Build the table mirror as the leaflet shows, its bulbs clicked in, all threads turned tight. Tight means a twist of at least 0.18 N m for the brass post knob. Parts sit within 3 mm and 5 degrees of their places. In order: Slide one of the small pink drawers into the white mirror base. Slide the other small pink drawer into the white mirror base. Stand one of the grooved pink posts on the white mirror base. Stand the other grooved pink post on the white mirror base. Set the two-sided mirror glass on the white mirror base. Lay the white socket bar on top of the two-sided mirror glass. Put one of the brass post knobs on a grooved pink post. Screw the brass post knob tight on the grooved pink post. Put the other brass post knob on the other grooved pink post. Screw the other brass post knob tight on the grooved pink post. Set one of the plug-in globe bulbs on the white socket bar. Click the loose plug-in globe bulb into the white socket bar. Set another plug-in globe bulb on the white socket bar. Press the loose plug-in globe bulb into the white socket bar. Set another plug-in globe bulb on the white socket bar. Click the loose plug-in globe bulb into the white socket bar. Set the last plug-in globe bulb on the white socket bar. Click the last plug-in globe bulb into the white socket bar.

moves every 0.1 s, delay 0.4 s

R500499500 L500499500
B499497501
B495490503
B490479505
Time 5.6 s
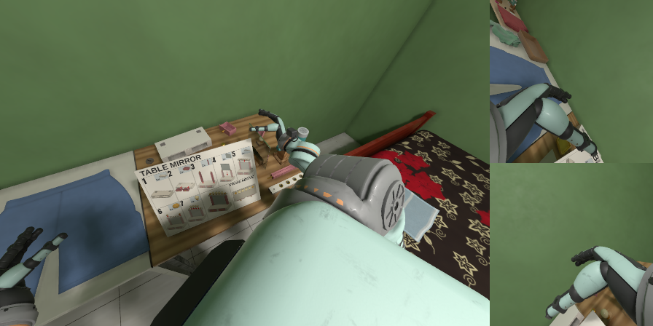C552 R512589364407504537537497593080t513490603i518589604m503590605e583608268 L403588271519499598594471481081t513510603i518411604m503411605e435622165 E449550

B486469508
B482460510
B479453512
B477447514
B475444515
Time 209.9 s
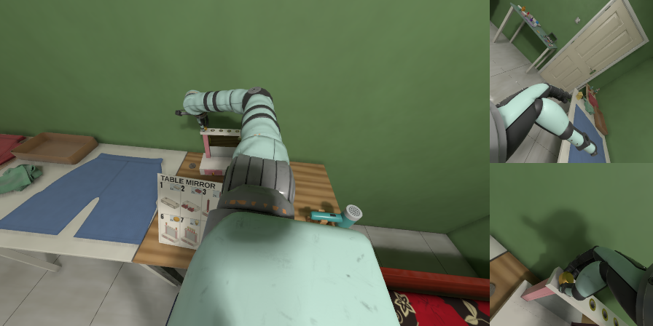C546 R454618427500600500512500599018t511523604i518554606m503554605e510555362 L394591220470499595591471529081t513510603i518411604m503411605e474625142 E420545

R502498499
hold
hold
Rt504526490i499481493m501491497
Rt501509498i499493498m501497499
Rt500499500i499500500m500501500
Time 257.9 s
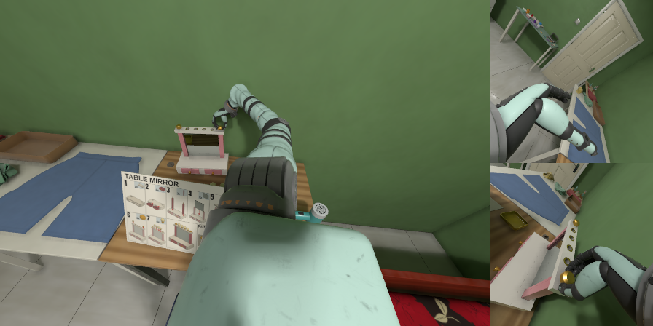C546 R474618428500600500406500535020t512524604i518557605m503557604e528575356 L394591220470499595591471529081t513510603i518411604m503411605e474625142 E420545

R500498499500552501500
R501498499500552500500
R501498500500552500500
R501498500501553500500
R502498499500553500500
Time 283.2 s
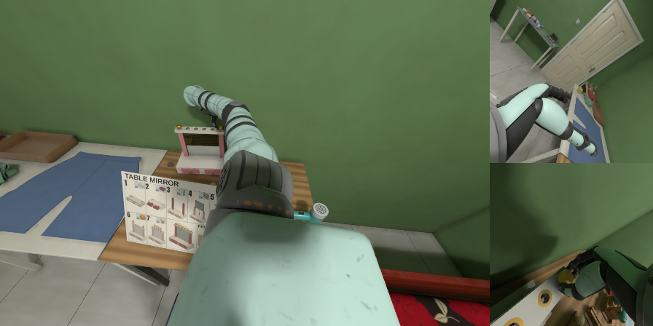C546 R474618428500600499597500525020t512524604i518557605m504555604e494565362 L394590220470499595591471529081t513510603i518411604m503411605e474625142 E420545

R501497498500496500500m500501500
R501498499500493500500t500499500i500502500m500502500
R502498500501481501500t500498500i500502500m500503500
R502497500501463501500
R502497498500452500500t500498500
R502497498499449500500
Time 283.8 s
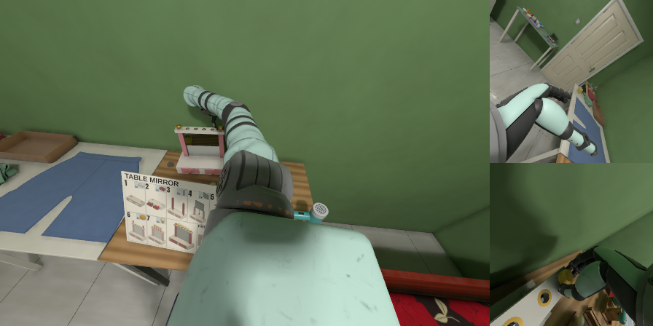C546 R474618428501600499596500529023t512522604i518559605m504556605e497565362 L394591220470499595591471529081t513510603i518411604m503411605e474625142 E420545

R501497498499453500500
R500497498500461501500t500501500e511455494
R498498498500466501500e505464494
R497500497499463500500e523497495
R499499499499456500500t500499500m500501500
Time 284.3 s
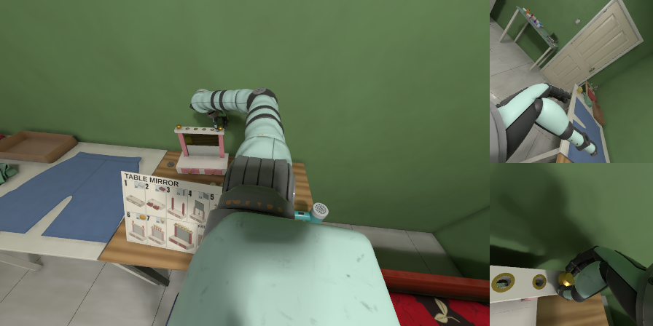C546 R474618428501600500557500582028t512519604i518560605m504559605e515553362 L394590220470499595591471529081t513510603i518411604m503411605e474625142 E420545

R503496502500456501500t500499500
R504496501501464502500
R502498500501477502500
R500498499501489501500
hold
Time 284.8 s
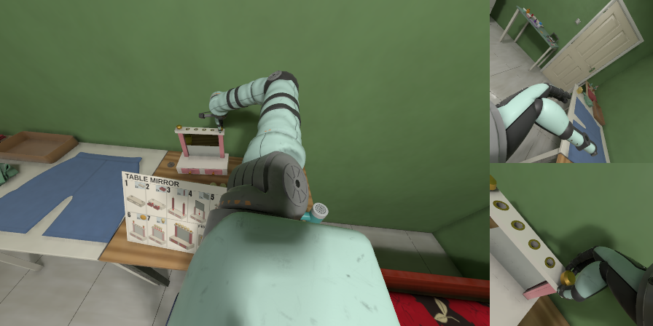C546 R474619428502600499476501597028t512519604i518560605m504559605e530546358 L394591220470499595591471529081t513510603i518411604m503411605e474625143 E420545

Ri499500500m500501500
hold
R500499499t500504500i500495500m500496500
R499499498499501499500i500495500
R499498498499503499500t500504500m500496500
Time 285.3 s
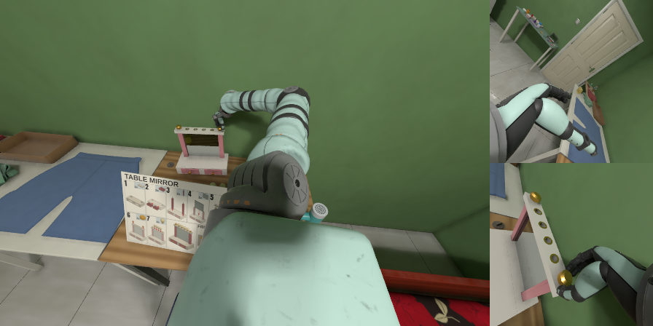C546 R474618428500600501449499586028t512519604i518560605m504560605e534551357 L394591220470499595591471529081t513510603i518411604m503411605e474625142 E420545

R499498499499506500500i500498499m500501500
R500499498499516500500t501508498i500495498m500500499e493493502
R500499498500533500500t502513497i500492498m500498499e485489504
R499499498500545500500
R499498499500549500500t503513496i499490497m500497499e464486507
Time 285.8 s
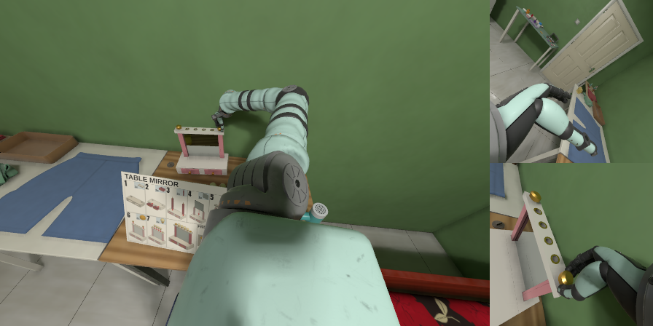C546 R473619428500600500452501588023t512521604i518557606m504556605e533550357 L394591220470499595591471529081t513510603i518411604m503411605e474625142 E420545

R501497501501550499500t504515496i499489497m500496499e470509507
R502497501501551499500t504515495i499488496
R500498499500551500500t503517495i499486496m500495499
R500498498500550500500
R500498497500546499500
